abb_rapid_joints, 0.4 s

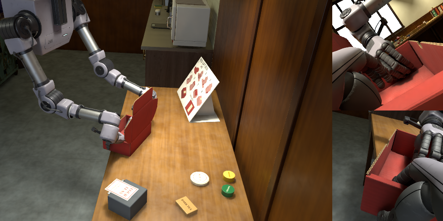R joints 14 -4 75 41 -99 -71, 394 -110 805, -34 12 -93, 15 99 7, 8, tips 14 34 124, 21 56 125, 5 58 124, -12 59 121, -30 58 109. L joints 26 -4 48 68 -88 -103, 452 8 814, -9 -56 -82, 4 82 -57, 50, tips 15 -15 124, 24 -81 125, 5 -80 126, -14 -81 121, -35 -81 109. Torso joints 561. Base. Camera 1014 -1306 1763, -24 84 -49, 95 30 5
T_ROB_R: MoveAbsJ [13.7,-3.8,74.7,40.7,-98.7,-71.1], vmax, fine, tool0;
T_ROB_R: g_MoveTo 7.6;
T_ROB_R: Set_thumb [14.5,34.1,123.7];
T_ROB_R: Set_index [21.2,55.5,124.9];
T_ROB_R: Set_middle [5.0,57.9,124.1];
T_ROB_R: Set_ring [-11.8,59.1,121.3];
T_ROB_R: Set_little [-30.3,57.7,109.4];
T_ROB_L: MoveAbsJ [25.7,-4.2,47.8,67.7,-87.7,-103.3], vmax, fine, tool0;
T_ROB_L: g_MoveTo 50.4;
T_ROB_L: Set_thumb [15.1,-15.0,123.7];
T_ROB_L: Set_index [23.5,-80.7,125.4];
T_ROB_L: Set_middle [5.0,-80.2,125.6];
T_ROB_L: Set_ring [-13.8,-80.6,121.4];
T_ROB_L: Set_little [-35.1,-80.6,109.2];
Set_torso [560.7];
Set_base [0.0,0.0,0.0];

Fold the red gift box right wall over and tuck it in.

T_ROB_R: MoveAbsJ [15.2,-3.3,70.2,41.6,-98.2,-70.8], vmax, fine, tool0;
T_ROB_R: g_MoveTo 10.4;
T_ROB_R: Set_thumb [14.7,32.9,122.9];
T_ROB_R: Set_index [21.2,57.5,124.6];
T_ROB_R: Set_middle [5.0,59.9,124.1];
T_ROB_R: Set_ring [-11.9,61.3,121.3];
T_ROB_R: Set_little [-30.3,59.7,109.4];
T_ROB_L: MoveAbsJ [25.9,-3.9,45.6,69.4,-87.6,-105.0], vmax, fine, tool0;
T_ROB_L: g_MoveTo 62.8;
T_ROB_L: Set_thumb [11.1,-2.1,123.6];
T_ROB_L: Set_index [23.6,-80.7,125.5];
T_ROB_L: Set_ring [-14.0,-80.4,121.3];
T_ROB_L: Set_little [-35.5,-80.4,109.3];
Set_torso [559.4];
Set_base [0.0,0.2,0.0];
